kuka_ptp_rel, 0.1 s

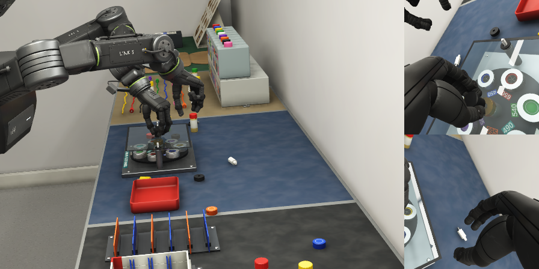R joints 116 29 -111 84 111 -49 4, 594 -48 162, 0 0 -100, 68 73 0, 34, tips 13 16 105, 20 63 106, 6 63 106, -8 34 55, -18 33 50. L joints 114 32 -112 117 68 -56 71, 493 31 83, 0 0 -100, -92 40 0, 12, tips 12 -26 104, 20 -50 105, 5 -51 105, -8 -34 52, -17 -34 47. Torso joints 626. Base. Camera 827 -1699 604, -12 95 -29, 99 10 -7

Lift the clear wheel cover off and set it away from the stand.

R: GRIP(34.5)
L: PTP_REL {A1 0.45, A2 0.24, A3 0.31, A4 0.12, A5 0.71, A6 -0.25, A7 -0.43}
L: GRIP(0.0)
L: SET_ring({ring_x 0.0, ring_y 0.0, ring_z -1.0})
